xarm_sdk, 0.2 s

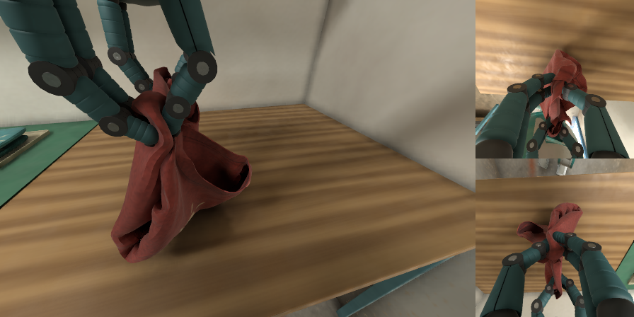R 311 92 204, 11 4 -99, -36 93 0, 0, tips 0 -11 145, 12 4 146, -12 6 148. L 410 134 205, -7 -3 -100, 36 -93 0, 0, tips 0 10 146, 12 -7 147, -12 -5 147. Base. Head 7 36. Camera 196 10 254, 81 10 -58, 12 -99 0
right.set_servo_cartesian([311.4, 92.5, 204.1, 179.9, 6.8, -159.1])
right.set_gripper_position(0)
right.move_thumb(0.0, -10.5, 145.0)
right.move_index(11.5, 4.3, 146.0)
right.move_middle(-11.5, 5.8, 147.6)
left.set_servo_cartesian([409.7, 134.1, 205.0, 179.9, 4.3, 21.3])
left.set_gripper_position(0)
left.move_thumb(0.0, 10.4, 145.9)
left.move_index(11.5, -6.5, 147.1)
left.move_middle(-11.5, -5.3, 146.6)
base.move(0.0, 0.0, 0.0)
head.move(6.8, 35.6)

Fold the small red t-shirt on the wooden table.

right.set_servo_cartesian([320.0, 79.1, 204.1, 179.9, 6.8, -160.8])
right.move_thumb(0.0, 15.6, 130.1)
right.move_index(11.5, -15.1, 135.5)
right.move_middle(-11.5, -17.5, 134.5)
left.set_servo_cartesian([420.3, 117.8, 205.7, 179.9, 4.3, 19.4])
left.move_thumb(0.0, -18.6, 128.5)
left.move_index(11.5, 17.3, 134.4)
left.move_middle(-11.5, 15.9, 135.4)
base.move(-6.5, 3.8, 1.3)
head.move(6.7, 35.6)
